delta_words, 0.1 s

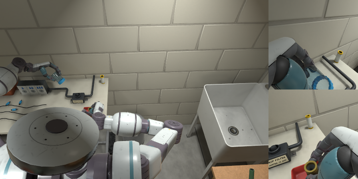R -300 1134 795, -60 73 32, 47 -1 88, 20, tips 22 37 153, 30 80 155, 6 77 154. L -573 1016 1017, 62 75 -23, -36 0 -93, 41, tips 21 -27 153, 29 -91 154, 6 -87 153. Base. Camera 1205, 0 75 66, 100 0 0

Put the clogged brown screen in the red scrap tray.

R right 0 close 15t501512497i500492497m500496498 L right 0 close 15t503464489i500526493m501509497 B500500500
